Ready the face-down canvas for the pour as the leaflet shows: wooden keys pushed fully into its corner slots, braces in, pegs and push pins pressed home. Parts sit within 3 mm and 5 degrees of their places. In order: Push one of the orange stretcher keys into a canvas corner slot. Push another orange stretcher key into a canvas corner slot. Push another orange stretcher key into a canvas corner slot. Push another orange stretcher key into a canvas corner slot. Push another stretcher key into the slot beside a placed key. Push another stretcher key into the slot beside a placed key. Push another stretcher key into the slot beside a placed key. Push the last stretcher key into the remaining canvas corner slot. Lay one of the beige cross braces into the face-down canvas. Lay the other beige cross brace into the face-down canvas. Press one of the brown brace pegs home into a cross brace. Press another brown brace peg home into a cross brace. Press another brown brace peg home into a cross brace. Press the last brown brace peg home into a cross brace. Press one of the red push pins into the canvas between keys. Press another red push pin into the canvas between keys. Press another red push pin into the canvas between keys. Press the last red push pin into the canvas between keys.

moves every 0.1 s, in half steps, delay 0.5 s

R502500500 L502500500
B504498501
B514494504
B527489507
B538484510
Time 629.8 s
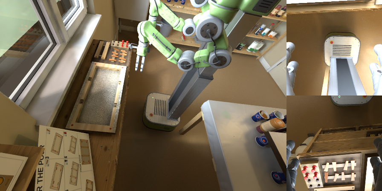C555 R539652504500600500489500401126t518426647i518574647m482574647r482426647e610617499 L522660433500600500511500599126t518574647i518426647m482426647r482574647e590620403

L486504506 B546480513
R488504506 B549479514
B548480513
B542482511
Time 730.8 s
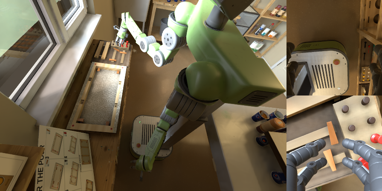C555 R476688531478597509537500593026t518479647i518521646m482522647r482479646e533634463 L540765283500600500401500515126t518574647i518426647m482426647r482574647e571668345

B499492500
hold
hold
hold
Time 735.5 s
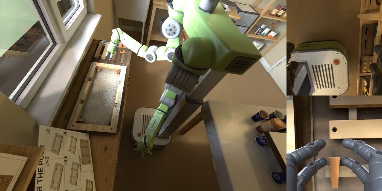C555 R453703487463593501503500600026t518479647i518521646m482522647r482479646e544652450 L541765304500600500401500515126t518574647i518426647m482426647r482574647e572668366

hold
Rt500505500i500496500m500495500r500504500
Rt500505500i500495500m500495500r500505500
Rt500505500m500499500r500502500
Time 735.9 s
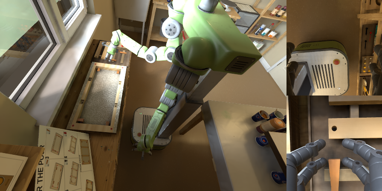C555 R453705487463593501503500600026t518479647i518521646m482522647r482479646e544652450 L541765304500600500401500515126t518574647i518426647m482426647r482574647e572668366

Rt500505500i500495500r500499500
Rt500505500i500495500
Rt500505500i500495500
Rt500505500i500495500r500501500
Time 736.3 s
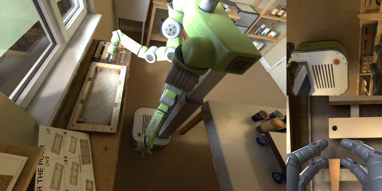C555 R453705487463593501503500600017t518484647i518517646m482517647r482482647e544652450 L541765304500600500401500515126t518574647i518426647m482426647r482574647e572668366

Rt500504500i500495500r500501500
Rt500503500i500495500
Rt500502499i500497499m500495499r500504499
Rt500503498i500496497m500493498r500506498
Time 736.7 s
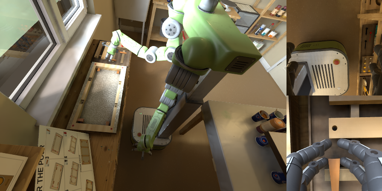C555 R453705487463593501503500600005t518491647i518511647m482517647r482481647e544652450 L541765304500600500401500515126t518574647i518426647m482426647r482574647e572668366

Ri500496497
Rt500504498i500495498m500493498r500507498
Rt500504499
hold
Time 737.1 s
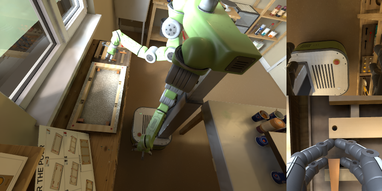C555 R453705487463593501503500600000t518494647i518508647m482517647r482481647e544652450 L541765304500600500401500515126t518574647i518426647m482426647r482574647e572668366

R502494496
R502484486
R503468464500502500500
R506448434500504500500
R507448412500506500500e525484473 Le500502500
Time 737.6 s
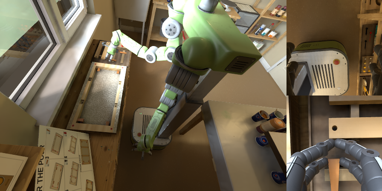C555 R453705487463593501503500600000t518495646i518508647m482516647r482482647e544652450 L541765304500600500401500515126t518574647i518426647m482426647r482574647e572668366

R507468402500506500500
R507486396500506500500t500503498
R507496396498506500500i500495498
R507500398498506500500
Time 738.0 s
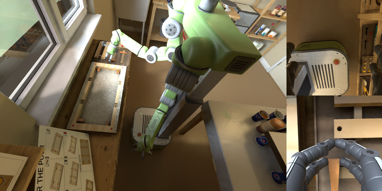C555 R453700481463593502504500600000t518495647i518508647m482516647r482482647e547651447 L541765305500600500401500515126t518574647i518426647m482426647r482574647e572668366

R507502398500504500500t500502499
R507500398500504500500
R507502398498506500500
R507502398498506500500
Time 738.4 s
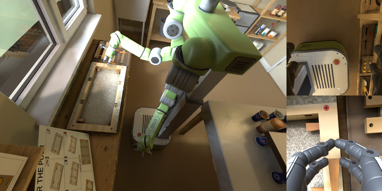C555 R454694456462593504510500599000t518495646i518508647m482516647r482482647e553650442 L541765304500600500401500515126t518574647i518426647m482426647r482574647e572668366

R507500398498506500500i500496498
R507500398498506500500
R507502398498504500500
R507502398498504500500
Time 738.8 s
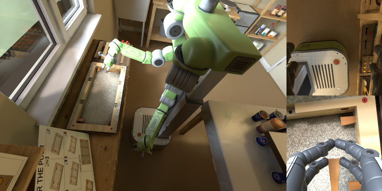C555 R456694437462592506514499599000t518495646i518508647m482516647r482482647e554651439 L541765304500600500401500515126t518574647i518426647m482426647r482574647e572668366

R507500398498506500500
R507500398498506500500
R507500398498504500500
R507500398498504500500
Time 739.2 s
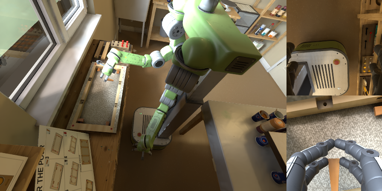C555 R457694414463592508519499598000t518495646i518508646m482516647r482482647e550651435 L541765304500600500401500515126t518574647i518426647m482426647r482574647e572668366

R507500398498506500500
R507500398498506500500
R507500398500506500500
R509500400498504500500
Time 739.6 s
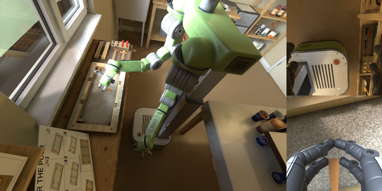C555 R458695391463592509523500597000t518495646i518508646m482516647r482482647e543650426 L541765304500600500401500515126t518574647i518426647m482426647r482574647e572668366

R507500400498504500500
R507508406498504500500
R507522416498504500500
R504532442498504502500
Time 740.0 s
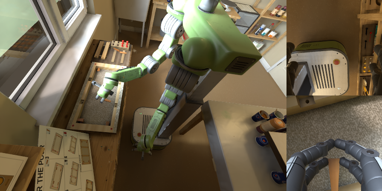C555 R459695368464592511528499596000t518495646i518508646m482516647r482482647e536646412 L541765304500600500401500515126t518574647i518426647m482426647r482574647e572668366

R501532472
R502524492i500497498
hold
Rt500502499
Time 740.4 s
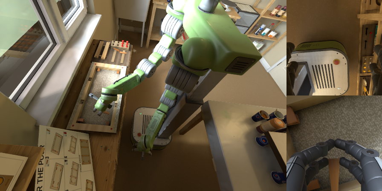C555 R461697347464592513532499595000t518495646i518508646m482516647r482482647e530641397 L541765304500600500401500515126t518574647i518426647m482426647r482574647e572668366

R500500502
hold
hold
hold
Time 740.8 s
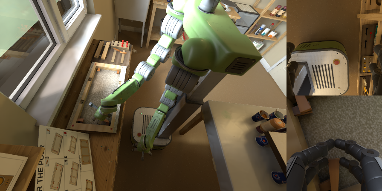C555 R461703340464592514533499594000t518495646i518508646m482516647r482482647e529641394 L541765304500600500401500515126t518574647i518426647m482426647r482574647e572668366

hold
R502498504i500496499
R502498504
hold
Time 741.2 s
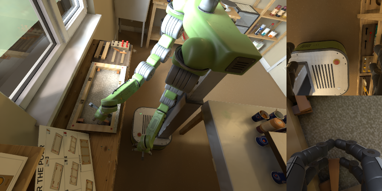C555 R461703340464592513533500594000t518495646i518508646m482516647r482482647e529641394 L541765304500600500401500515126t518574647i518426647m482426647r482574647e572668366

hold
R510498500498500496500
R516498500498500494500
R516500500
